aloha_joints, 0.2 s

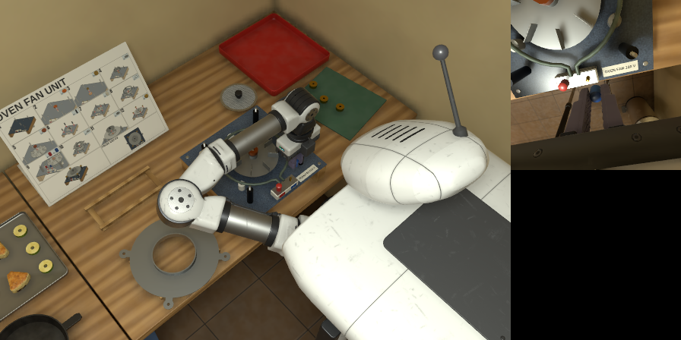R joints -47 104 71 138 67 92 -94, 513 -131 163, 0 -1 -100, 1 -100 1, 15. Torso joints 642. Base. Camera -26 486 1311, 42 -37 -83, -66 -75 0
[-0.819, 1.810, 1.239, 2.401, 1.171, 1.604, -1.644, 0.13, 0.642, 0.000, 0.000, 0.000]

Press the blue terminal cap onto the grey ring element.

[-0.861, 1.777, 1.296, 2.445, 1.229, 1.582, -1.628, 0.00, 0.642, 0.000, 0.000, 0.000]
